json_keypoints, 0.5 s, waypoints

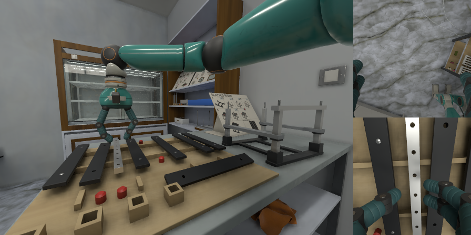R 565 -212 89, 0 0 -100, 32 95 1, 29, tips 0 -23 145, 12 23 146, -12 23 146. L 510 465 354, 26 0 -97, -1 -100 0, 126, tips 0 75 145, 12 -74 147, -12 -74 147. Base. Head -46 6. Camera 169 -66 186, 69 -71 -10, -72 -70 0
{"right": {"points": [565.0, -212.6, 208.9, 557.6, -235.4, 88.7, 573.4, -188.8, 89.0], "thumb": [0.0, -23.5, 145.1], "index": [11.5, 23.2, 146.3], "middle": [-11.5, 22.5, 146.3]}, "left": {"points": [478.3, 464.7, 470.2, 508.9, 391.7, 354.2, 510.5, 537.8, 354.6], "thumb": [0.0, 75.1, 145.5], "index": [11.5, -74.1, 146.5], "middle": [-11.5, -74.1, 146.5]}, "base": [0.0, 0.0, 0.000], "head": [-0.800, 0.100]}

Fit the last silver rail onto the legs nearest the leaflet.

{"right": {"points": [567.9, -214.8, 159.7, 560.9, -238.2, 39.7, 576.6, -191.8, 39.7], "thumb": [0.0, -22.7, 145.1], "index": [11.5, 22.9, 146.3], "middle": [-11.5, 21.9, 146.2]}, "left": {"points": [478.2, 464.4, 470.3, 508.9, 391.4, 354.3, 510.4, 537.5, 354.8]}, "head": [-0.800, 0.102]}
